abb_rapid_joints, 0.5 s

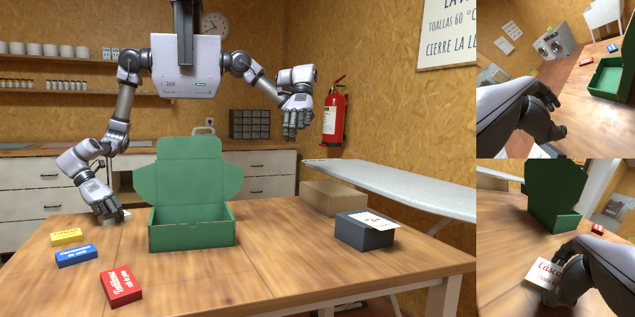R joints -5 15 102 54 -76 -35, 389 -213 22, -19 28 -94, 74 67 5, 54, tips 15 10 125, 23 79 126, 5 79 126, -11 40 66, -27 37 60. L joints 5 50 128 55 -78 7, 469 351 293, 5 -2 -100, -91 42 -5, 35, tips 15 -22 124, 23 -72 125, 5 -72 125, -11 -40 66, -27 -38 59. Torso joints 539. Base. Camera 1334 123 380, -98 8 -17, 7 100 2
T_ROB_R: MoveAbsJ [-4.9,14.7,102.0,54.0,-76.4,-35.5], vmax, fine, tool0;
T_ROB_R: g_MoveTo 53.9;
T_ROB_R: Set_thumb [14.7,9.8,124.5];
T_ROB_R: Set_index [23.4,78.8,125.8];
T_ROB_R: Set_middle [5.0,78.6,125.9];
T_ROB_R: Set_ring [-11.3,40.1,66.1];
T_ROB_R: Set_little [-27.0,37.5,59.7];
T_ROB_L: MoveAbsJ [5.4,50.4,128.5,55.0,-78.2,7.2], vmax, fine, tool0;
T_ROB_L: g_MoveTo 35.3;
T_ROB_L: Set_thumb [14.6,-21.6,124.3];
T_ROB_L: Set_index [22.7,-72.0,125.2];
T_ROB_L: Set_middle [5.0,-71.8,125.2];
T_ROB_L: Set_ring [-11.3,-40.0,66.0];
T_ROB_L: Set_little [-27.1,-37.9,59.2];
Set_torso [538.8];
Set_base [0.0,0.0,0.0];

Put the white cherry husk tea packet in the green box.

T_ROB_R: MoveAbsJ [-5.1,15.9,105.6,54.5,-78.0,-32.5], vmax, fine, tool0;
T_ROB_R: g_MoveTo 35.9;
T_ROB_R: Set_thumb [15.7,23.3,123.5];
T_ROB_R: Set_index [23.3,72.1,124.5];
T_ROB_R: Set_middle [5.0,72.7,123.7];
T_ROB_R: Set_ring [-11.3,40.1,63.1];
T_ROB_R: Set_little [-27.0,37.5,57.1];
T_ROB_L: MoveAbsJ [5.5,50.3,128.5,55.0,-78.3,7.1], vmax, fine, tool0;
T_ROB_L: g_MoveTo 34.9;
T_ROB_L: Set_thumb [14.7,-21.4,124.0];
T_ROB_L: Set_index [22.8,-71.9,124.9];
T_ROB_L: Set_middle [5.0,-71.3,125.3];
T_ROB_L: Set_ring [-11.5,-39.7,65.8];
T_ROB_L: Set_little [-27.4,-37.8,59.3];
